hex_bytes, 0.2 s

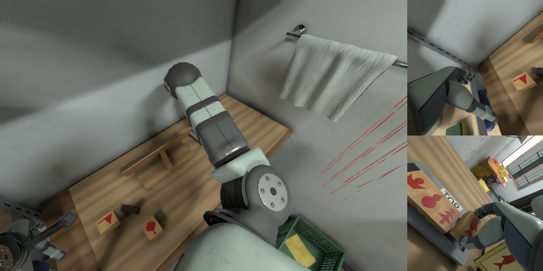R -13 528 543, 0 100 0, 72 0 -70, 50, tips 13 8 105, 20 71 105, 6 71 105, -8 36 46. L -336 410 55, 1 100 0, 86 -1 -52, 81, tips 13 10 103, 18 -89 104, 3 -89 105, -11 -90 102. Base. Head -59 49. Camera 1467, 0 75 66, 100 0 0

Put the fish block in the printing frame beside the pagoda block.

8007FC8AF80C80D80B8F7800800800800800800800800800800800800800800800800800800000800800800800800800800800800800800800800800800800800
